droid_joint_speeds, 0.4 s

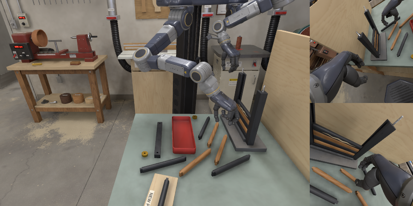R joints 73 56 -94 90 70 -51 -24, 497 -267 131, 1 -1 -100, 80 61 0, 36, tips 15 21 125, 24 72 125, 6 72 126, -10 41 63, -22 40 57. L joints -14 106 -115 132 65 -92 149, 253 3 248, -1 0 -100, -100 0 1, 33, tips 15 -23 124, 23 -71 125, 6 -70 125, -10 -41 66, -22 -39 59. Torso joints 691. Base. Camera 944 -838 578, -78 42 -47, 48 87 -3

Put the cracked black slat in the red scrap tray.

[-0.10, 0.06, -0.04, 0.53, -0.06, -0.22, 0.20, 0.61, 0.000, 0.000, 0.000, 0.000, 0.000, 0.000, 0.000, 0.000, 0.000, 0.000, -0.004, 0.006, 0.003, -0.001, 0.004, 0.01, 0.01, 0.01, 0.00, 0.01, 0.01, -0.02, 0.65, 0.000, 0.000, 0.000, 0.000, 0.000, 0.000, 0.000, 0.000, 0.000, 0.000, 0.000, 0.000, 0.000, 0.000, 0.000, -0.004, 0.000, 0.000, 0.000]
